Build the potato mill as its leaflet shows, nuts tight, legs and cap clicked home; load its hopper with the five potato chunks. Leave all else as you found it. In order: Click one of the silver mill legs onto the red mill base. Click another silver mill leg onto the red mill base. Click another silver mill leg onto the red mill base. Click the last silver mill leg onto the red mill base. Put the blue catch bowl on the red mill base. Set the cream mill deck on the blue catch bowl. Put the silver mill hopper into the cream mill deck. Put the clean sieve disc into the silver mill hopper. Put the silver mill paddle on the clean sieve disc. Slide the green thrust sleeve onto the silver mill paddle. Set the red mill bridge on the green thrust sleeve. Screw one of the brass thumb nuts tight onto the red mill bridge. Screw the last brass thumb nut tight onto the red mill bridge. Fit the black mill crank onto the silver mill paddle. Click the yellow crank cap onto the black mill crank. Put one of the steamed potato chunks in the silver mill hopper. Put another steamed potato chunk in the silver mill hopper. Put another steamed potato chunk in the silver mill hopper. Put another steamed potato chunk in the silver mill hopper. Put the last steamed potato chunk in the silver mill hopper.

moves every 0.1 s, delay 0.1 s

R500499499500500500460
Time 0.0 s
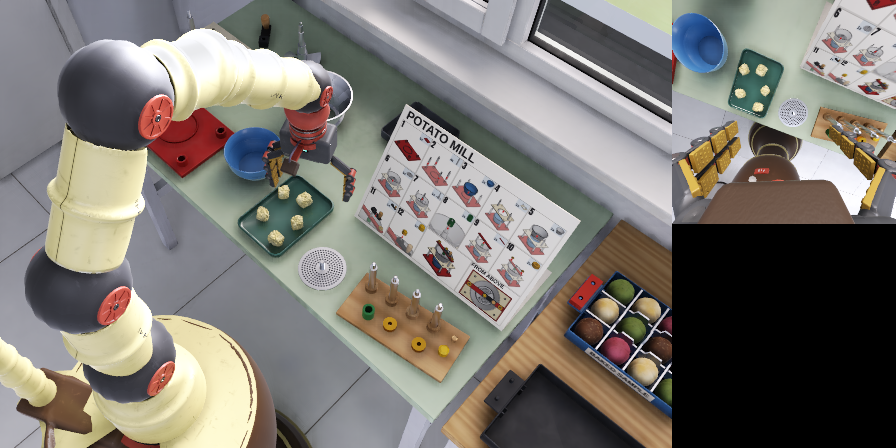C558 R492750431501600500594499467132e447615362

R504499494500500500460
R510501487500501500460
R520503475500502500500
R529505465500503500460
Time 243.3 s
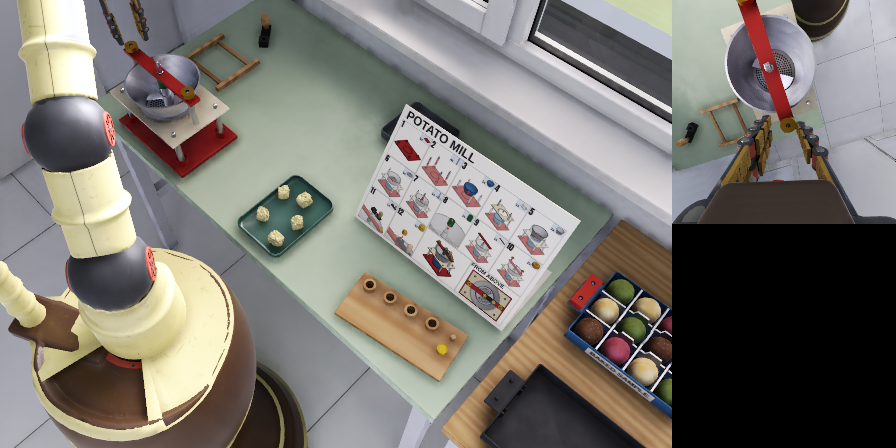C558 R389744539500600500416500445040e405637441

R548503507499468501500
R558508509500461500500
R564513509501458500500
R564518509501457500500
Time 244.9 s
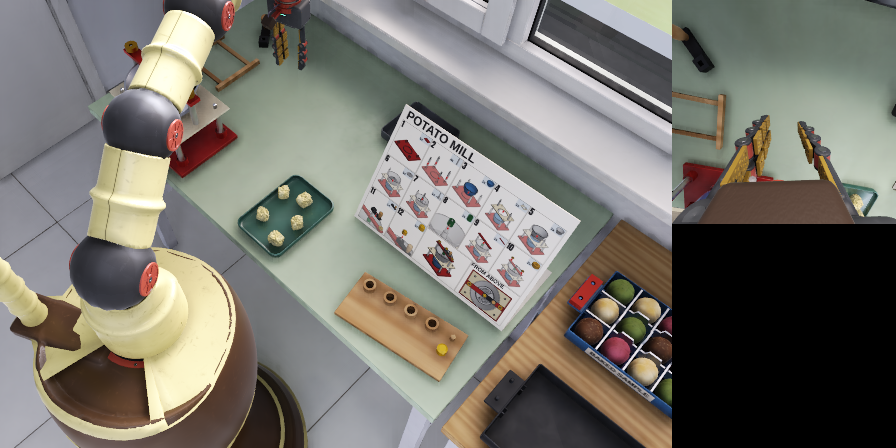C558 R483783553499600499593500462044e452675462

R536520505501475499500
R525513503501483499500
R512504501502491499500
hold
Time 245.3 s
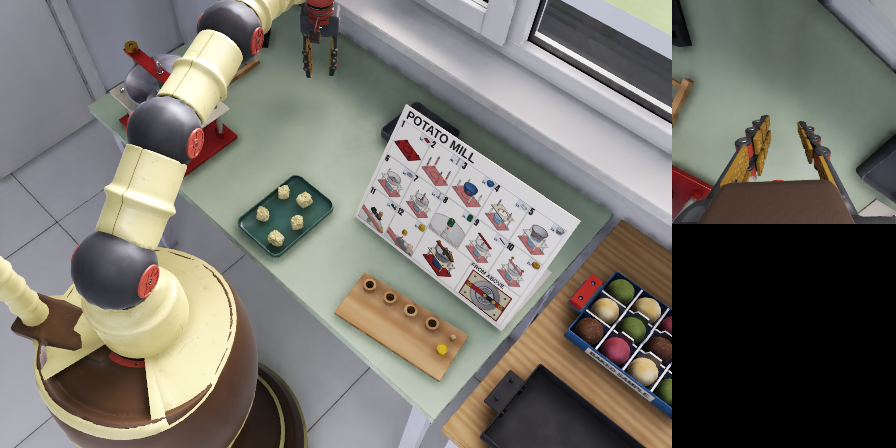C558 R496790556499600499600501491044e457685464

hold
hold
hold
hold
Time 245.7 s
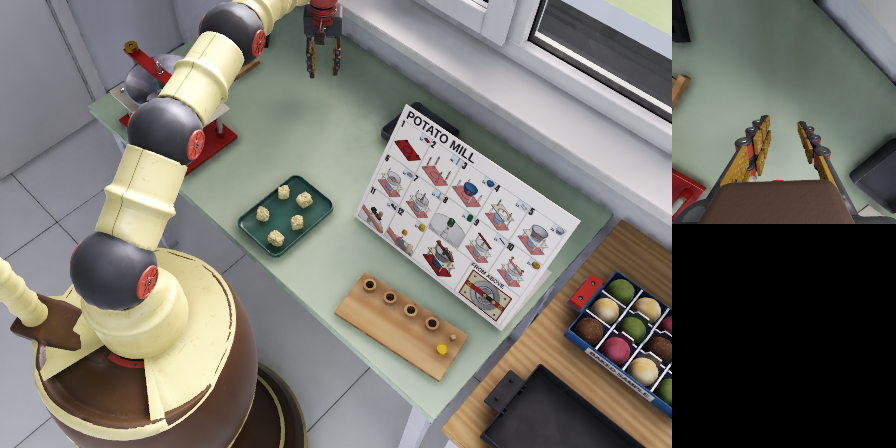C558 R497790556500600500600500494044e458685464

hold
R499499499
hold
hold
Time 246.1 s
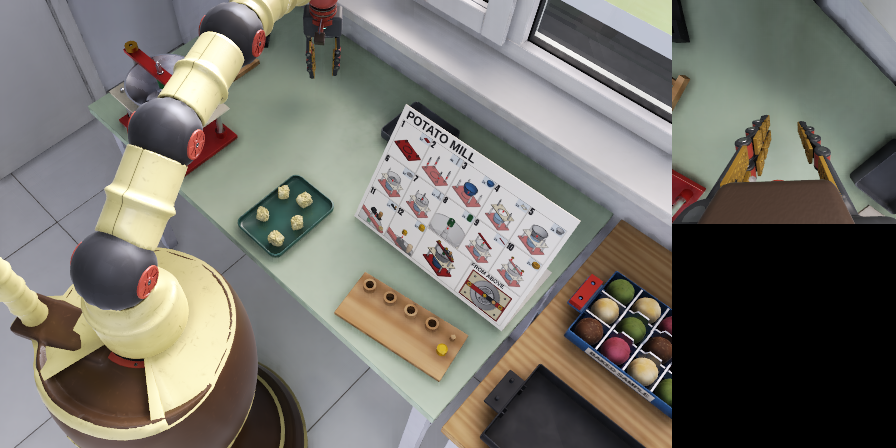C558 R497791556500600500600500494044e458685464

hold
B500501500
B503506500
B508517500
B514529500
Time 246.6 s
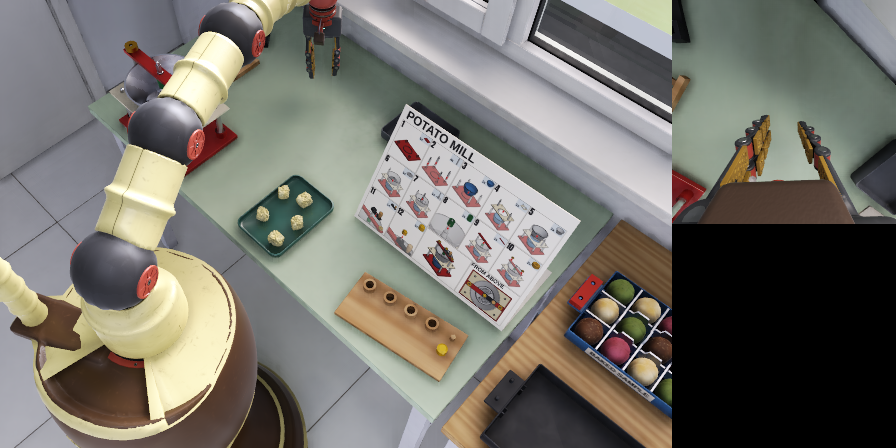C558 R496791557500600500600500494044e456685466

B520541500
B525550500
B528557500
B529560500
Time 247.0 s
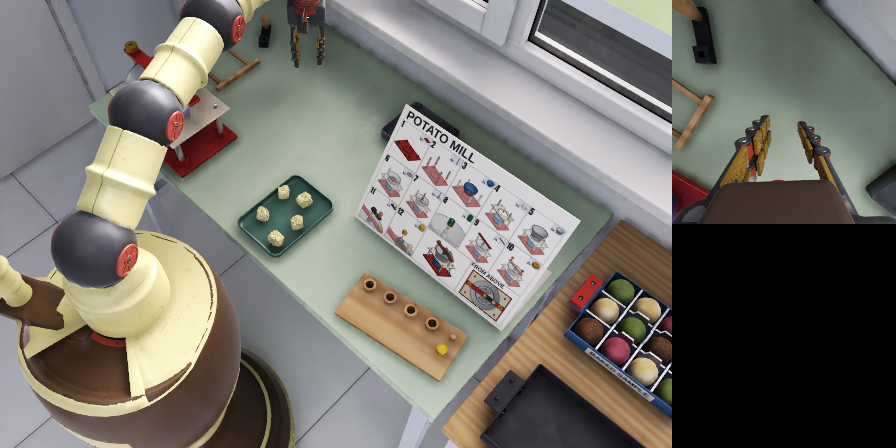C558 R482791571500600500600500494044e441686481

B529561500
B528558500
B525552500
B521544500
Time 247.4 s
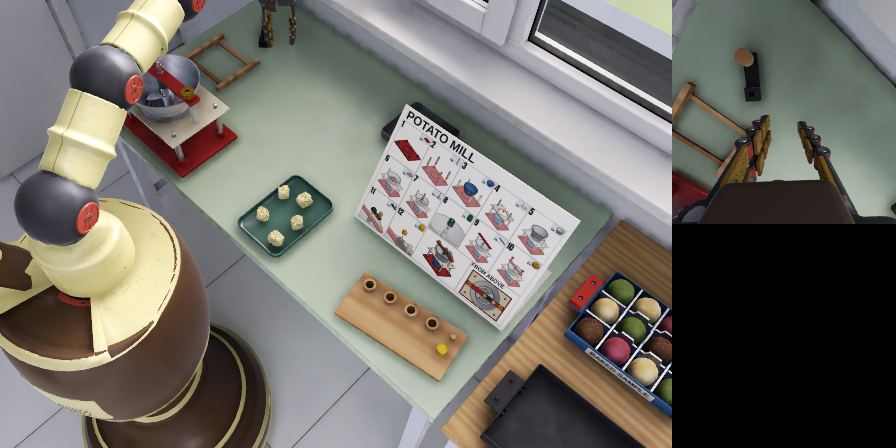C558 R464791590500600500600500494044e423685499

B516533500
B510521500
hold
hold
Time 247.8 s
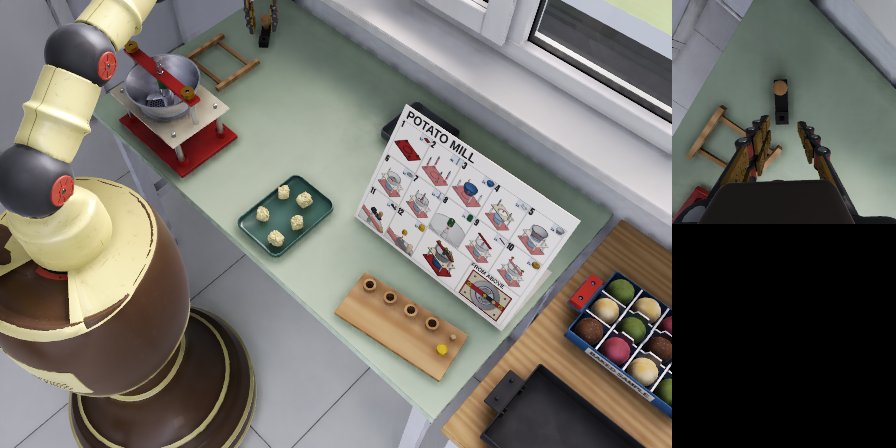C558 R455791599500600500600500494044e416685507

hold
hold
hold
R499507500
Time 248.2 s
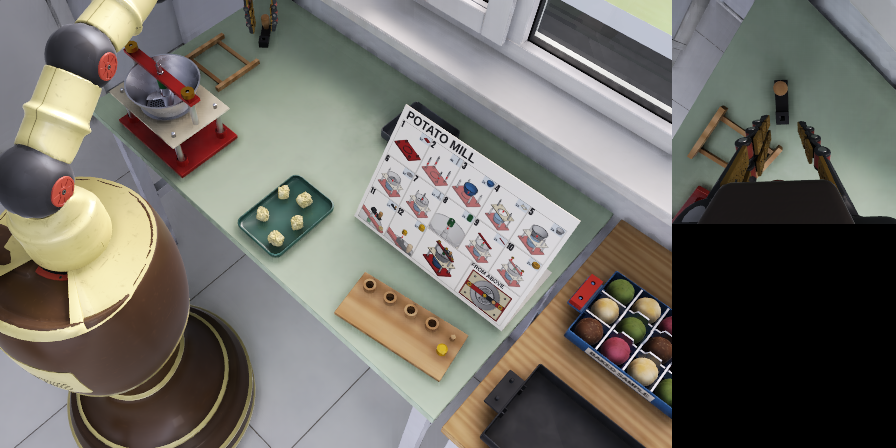C558 R455791599500600500600500494044e416685507

R499515500
R499520499
R498519500
R499515500
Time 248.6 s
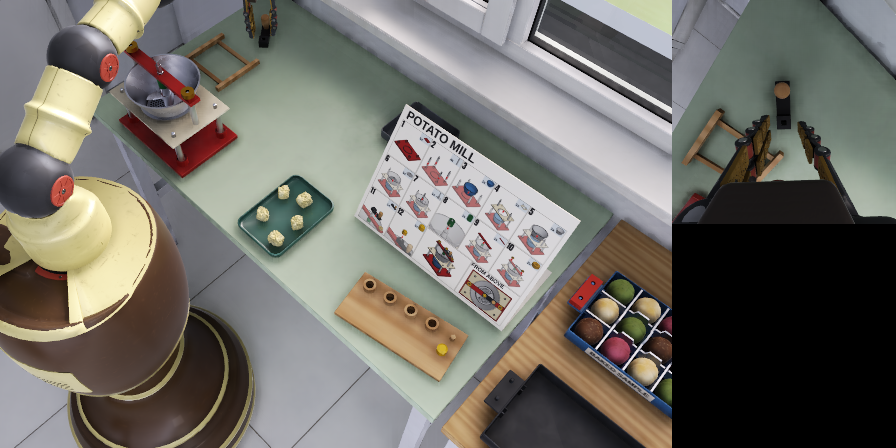C558 R455797599500600500600500494044e416691508

R499514499
R500512498
R500510498
R500506498
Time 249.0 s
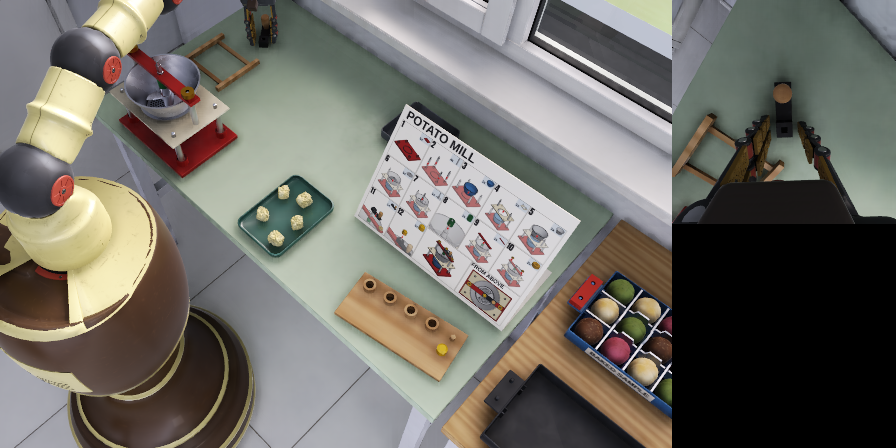C558 R454804599500600500600500494044e416695509

hold
hold
R500498499500500500473
hold
